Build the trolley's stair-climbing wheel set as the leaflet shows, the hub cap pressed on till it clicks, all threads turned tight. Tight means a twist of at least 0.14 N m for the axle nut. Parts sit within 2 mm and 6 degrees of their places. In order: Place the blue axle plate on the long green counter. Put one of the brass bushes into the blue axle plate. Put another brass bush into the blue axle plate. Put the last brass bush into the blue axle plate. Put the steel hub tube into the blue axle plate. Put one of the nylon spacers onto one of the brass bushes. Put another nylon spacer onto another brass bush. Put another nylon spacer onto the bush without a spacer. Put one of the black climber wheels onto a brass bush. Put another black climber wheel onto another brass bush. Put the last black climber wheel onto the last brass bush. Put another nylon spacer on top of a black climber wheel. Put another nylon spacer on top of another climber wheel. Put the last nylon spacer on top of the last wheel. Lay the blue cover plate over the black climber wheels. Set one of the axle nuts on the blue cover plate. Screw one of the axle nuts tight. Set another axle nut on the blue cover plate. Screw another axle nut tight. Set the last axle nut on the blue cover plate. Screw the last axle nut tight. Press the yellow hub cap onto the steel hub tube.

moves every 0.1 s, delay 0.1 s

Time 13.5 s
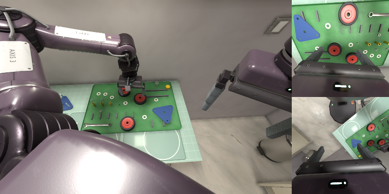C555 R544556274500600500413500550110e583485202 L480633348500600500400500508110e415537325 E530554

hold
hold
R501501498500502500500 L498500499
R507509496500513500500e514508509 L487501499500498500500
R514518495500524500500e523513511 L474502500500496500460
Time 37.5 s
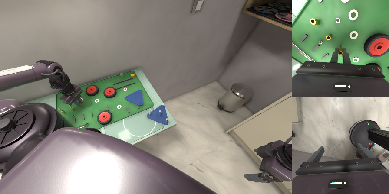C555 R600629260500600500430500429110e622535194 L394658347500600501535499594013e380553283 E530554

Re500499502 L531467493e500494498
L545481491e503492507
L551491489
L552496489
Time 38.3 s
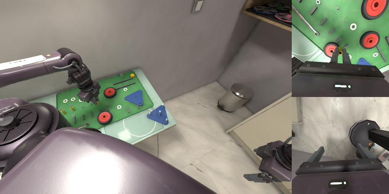C555 R600630260500600500430500429110e622535194 L430643340500600501535499594013e382551289 E530554

L552498489
L552498489
L552498489
L551498489
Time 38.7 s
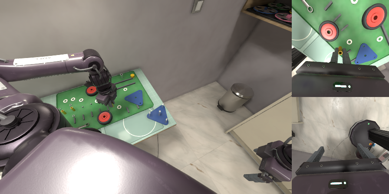C555 R600630260500600500430500429110e621535194 L453642336500600501535499594013e390553304 E530554

L551498488e538502540
L552498488e544499539
L552497490e549494537
L552498488499500500500e552488533
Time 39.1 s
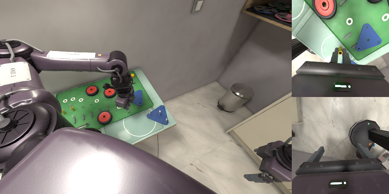C555 R600629260500600500430500429110e621535194 L476641331500600501535499594013e406554321 E530554

L551497489e556481527
L550498489e557483521
L550498489e558490515
L551497489e558487510
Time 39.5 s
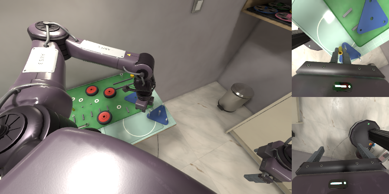C555 R600629260499600500430500429110e621535194 L499641326499600500535500594013e430547333 E530554

L551498490e557490505
L548500490e551497501
L539506491
L526511494
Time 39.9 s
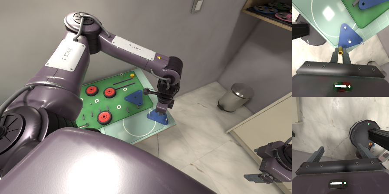C555 R600629260499600500430500429110e621535194 L521641322499600500535500594013e455543336 E530554

L512513497
L502513499
L498512500
L498509500
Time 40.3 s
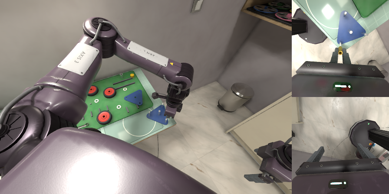C555 R600629260499600500430500429110e621535194 L529646320500600500535500594013e463547335 E530554

L499505500
hold
hold
hold
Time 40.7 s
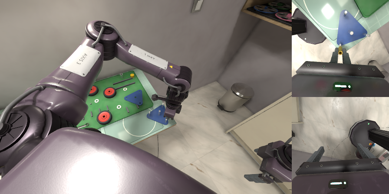C555 R600629260499600500430500429110e621535194 L529649320500600500535500594013e464549335 E530554

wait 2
L497499500
hold
L497499500
hold
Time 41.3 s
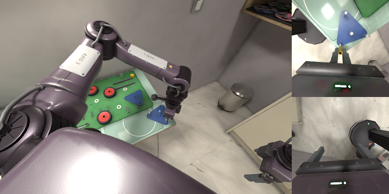C555 R600629260499600500430500429110e621535194 L529649320500600500535500594013e463549335 E530554

hold
L499500500
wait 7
L498501499
L498503499
